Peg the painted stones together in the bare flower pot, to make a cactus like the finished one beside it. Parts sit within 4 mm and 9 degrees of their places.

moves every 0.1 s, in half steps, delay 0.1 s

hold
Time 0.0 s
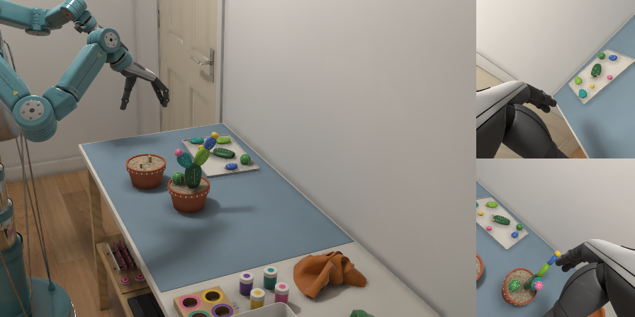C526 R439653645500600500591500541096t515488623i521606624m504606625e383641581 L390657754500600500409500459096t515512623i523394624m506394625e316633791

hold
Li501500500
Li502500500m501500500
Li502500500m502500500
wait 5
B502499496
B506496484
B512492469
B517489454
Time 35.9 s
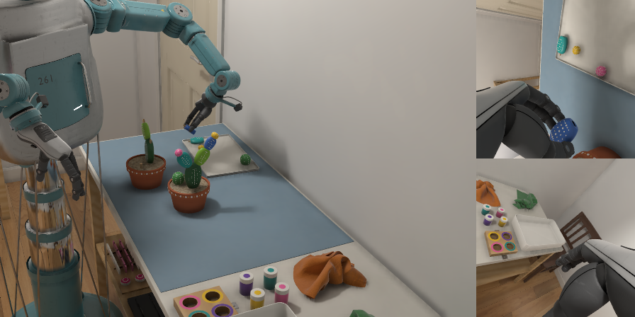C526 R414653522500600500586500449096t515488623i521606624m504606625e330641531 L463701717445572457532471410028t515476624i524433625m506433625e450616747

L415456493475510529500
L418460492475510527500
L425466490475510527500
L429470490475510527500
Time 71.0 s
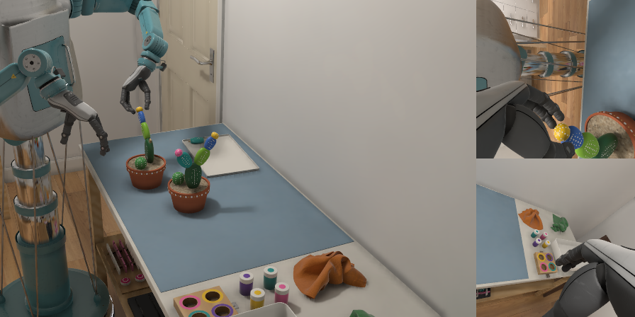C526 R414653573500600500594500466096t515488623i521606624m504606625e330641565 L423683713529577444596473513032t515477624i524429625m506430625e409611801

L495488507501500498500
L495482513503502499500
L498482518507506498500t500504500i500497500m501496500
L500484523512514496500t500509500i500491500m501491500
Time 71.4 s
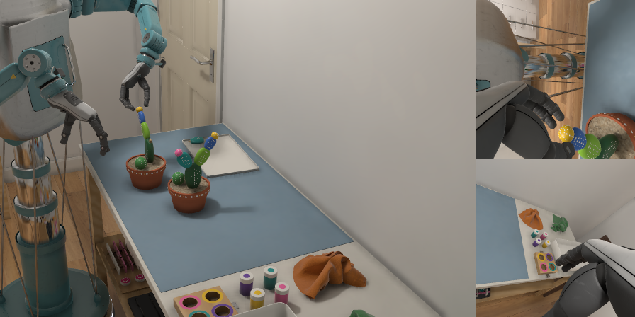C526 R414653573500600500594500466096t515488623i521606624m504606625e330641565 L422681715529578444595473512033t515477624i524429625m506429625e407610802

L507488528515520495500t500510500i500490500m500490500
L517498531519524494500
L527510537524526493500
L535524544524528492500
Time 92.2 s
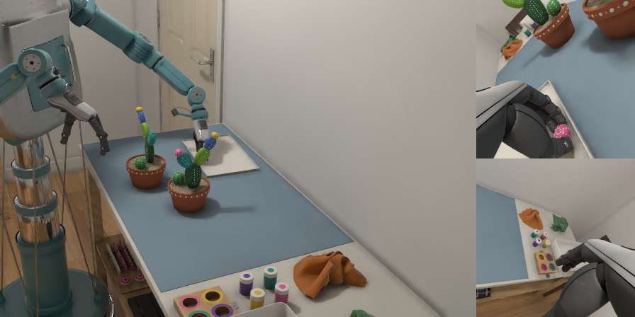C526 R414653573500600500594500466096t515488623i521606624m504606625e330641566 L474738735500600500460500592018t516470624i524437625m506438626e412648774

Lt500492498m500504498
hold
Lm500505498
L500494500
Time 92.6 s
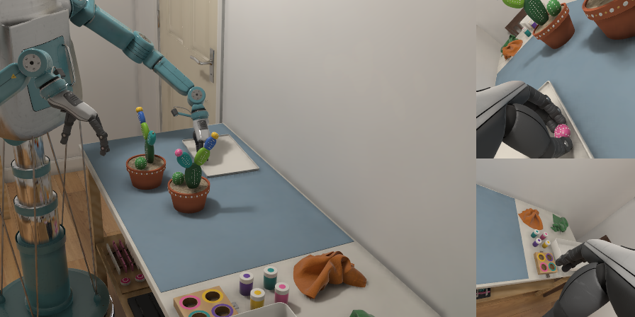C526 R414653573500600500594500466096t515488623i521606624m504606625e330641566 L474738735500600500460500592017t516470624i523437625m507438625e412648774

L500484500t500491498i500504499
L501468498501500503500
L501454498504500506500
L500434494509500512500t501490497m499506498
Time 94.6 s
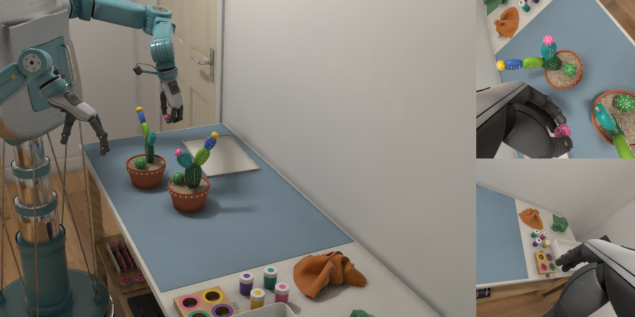C526 R414653573500600500594500466096t515488623i521606624m504606625e330641565 L448681689476586544433452557016t516469624i524437625m506438625e433619756

L460528452512480491500
L471526473508484494500
L481518487506488496500
L491510495t499493498i499503499m500504499
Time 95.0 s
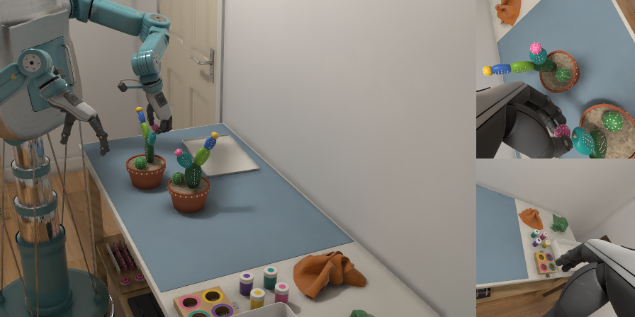C526 R414653573500600500594500466096t515488623i521606624m504606625e330641565 L441686680474584548424452543016t516469624i524437625m506438625e433623741

hold
hold
Lt500493498i500503499
hold
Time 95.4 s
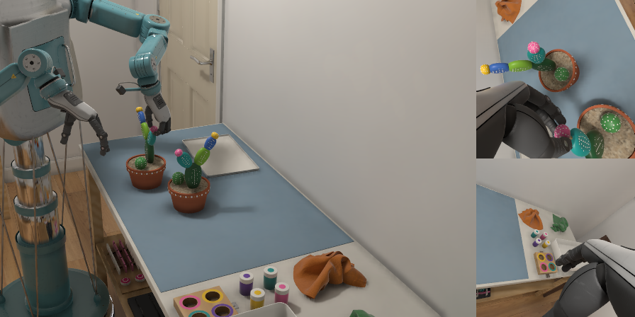C526 R414653573500600500594500466096t515488623i521606624m504606625e330641565 L440687680474584548423452542017t515470624i523437625m506438626e433624740

L499504504498500499500
L500508506497498501500
L500510506497498501500
L501508504
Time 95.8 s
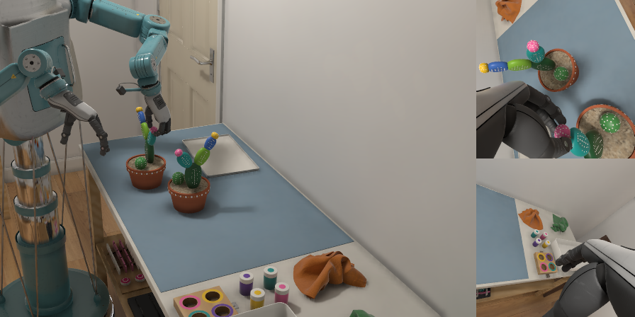C526 R414653573500600500594500466096t515488623i521606624m504606625e330641565 L440688681473584547423452542017t515470624i524437625m506438626e433625741

L499506504
L499504504
L499504504
L499504502
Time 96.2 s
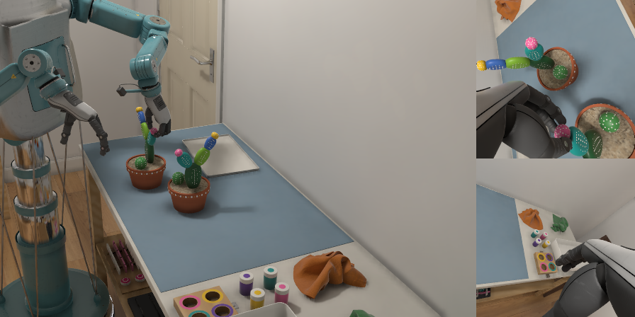C526 R414653573500600500594500466096t515488623i521606624m504606625e330641565 L440689682473584547423452542017t515470624i524437625m506438626e433626742

L497504501e502494501
L497506501
L499506504
L498506506
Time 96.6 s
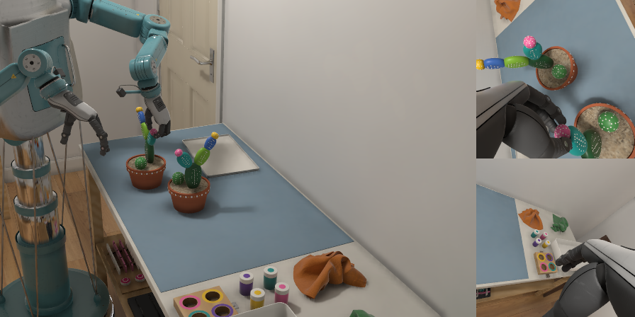C526 R414653573500600500594500466096t515488623i521606624m504606625e330641565 L439690682473584547423453542017t515470624i524437625m506438626e433625742

L499504504
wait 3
Lt501496499i500502500m500503499
Lt500499500i500501500m500501500
Lt500501500i500499500m500499500
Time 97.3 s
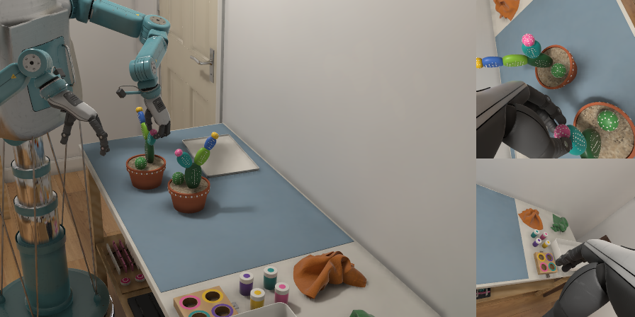C526 R414653573500600500594500466096t515488623i521606624m504606625e330641565 L439691682473584547423452542017t515470624i524437625m506438626e433625743

Lt500501500i500498500m500498500
Lt500502500i500497500m500497500
Lt500503500i500497500m500497500
Lt500505500i500495500m500493500
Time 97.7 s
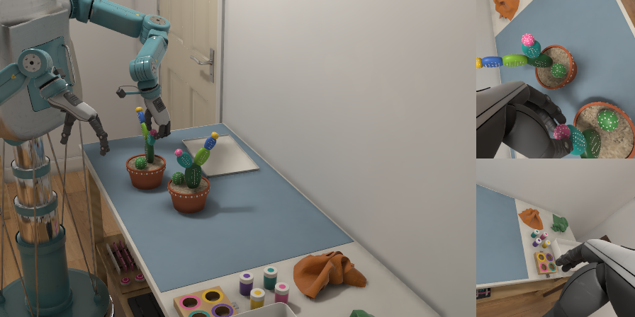C526 R414653573500600500594500466096t515488623i521606624m504606625e330641565 L439691682473584547423452542021t515472624i524435625m506436626e433625743

Li500495500
Lt500503500
hold
hold
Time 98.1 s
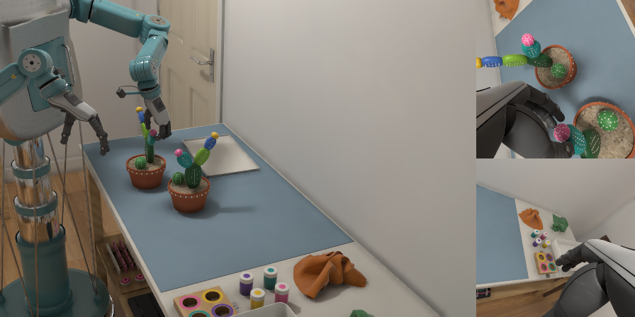C526 R414653573500600500594500466096t515488623i521606624m504606625e330641565 L439691683473584547423452542033t515477624i524429625m506429626e433626743

hold
L501496498
L502490494
L505482491
L507476487t500503500i500497500m500498499
L508464484t500508500i500492500m500492499
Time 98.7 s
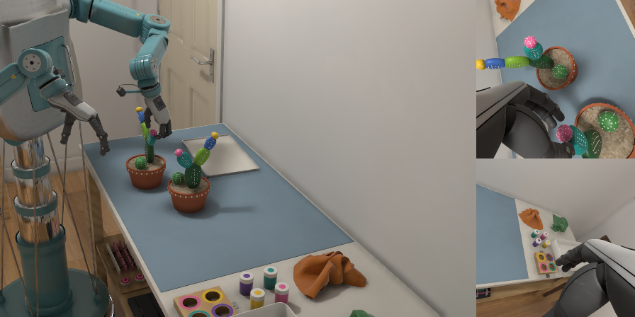C526 R414653573500600500594500466096t515488623i521606624m504606625e330641565 L440689682473584547423452542033t515477624i524429625m506429626e433625742

L510456482t500512500i500488500m500488500
L510454484
L507460487
L505468491
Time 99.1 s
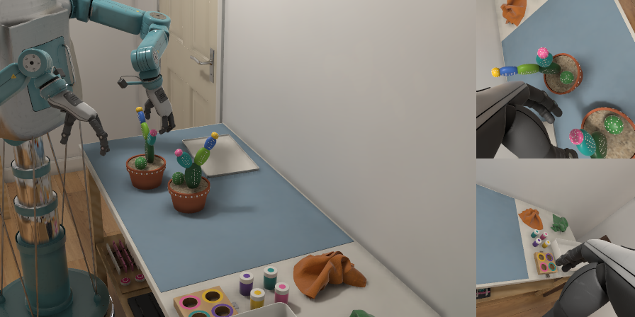C526 R414653573500600500594500466096t515488623i521606624m504606625e330641565 L442681678473584547423452542054t515487624i524418625m506418625e434621739

L505478493
hold
hold
hold
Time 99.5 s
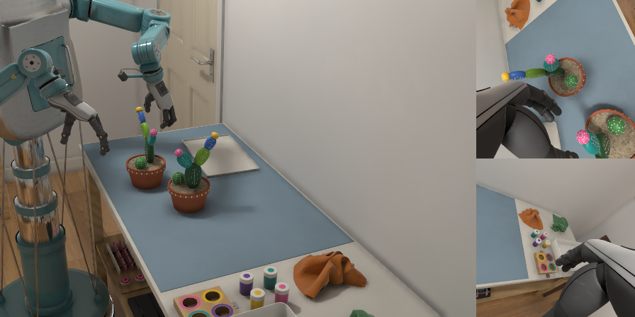C526 R414653573500600500594500466096t515488623i521606624m504606625e330641565 L443676677473584547423452542058t515489624i524417625m506417625e434618738

hold
hold
hold
hold
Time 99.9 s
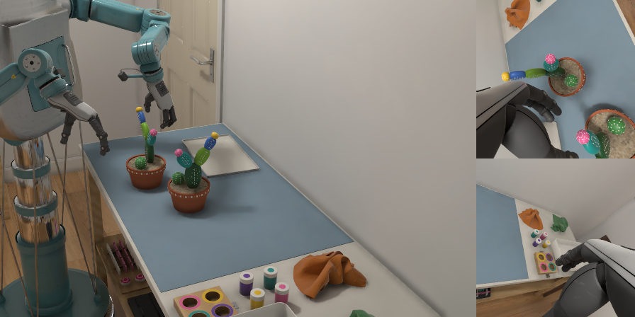C526 R414653573500600500594500466096t515488623i521606624m504606625e330641565 L443676677473584547423452542058t515489624i524417625m506417625e434619738

hold
hold
hold
hold
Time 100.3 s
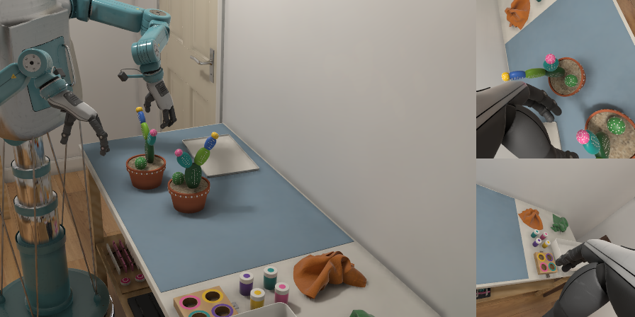C526 R414653573500600500594500466096t515488623i521606624m504606625e330641565 L443676677473584547423452542058t515489624i524417625m506417625e434619738

done
